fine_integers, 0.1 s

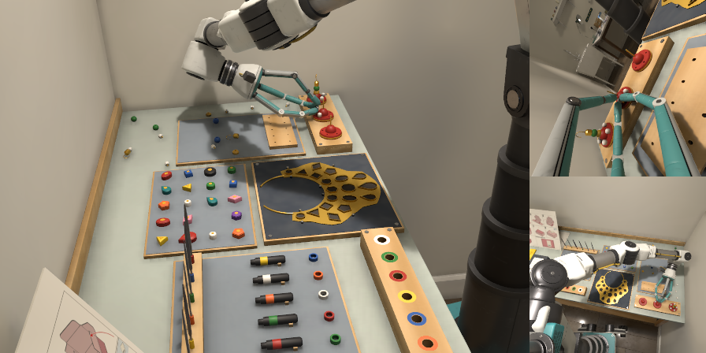R -439 -280 51, 36 86 -37, -14 -34 -93, 7, tips 0 -9 200, 9 6 200, -9 5 200. Base. Camera 787 -716 658, -83 21 -53, 27 96 -4
-43891,-28029,5114,-19238,3865,-2610,684,0,-862,19952,893,596,20017,-857,535,19994,0,0,0

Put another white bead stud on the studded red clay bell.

-43955,-27978,4741,-19246,3863,-2617,0,0,-910,19954,217,512,19864,-222,516,19803,3,3,1
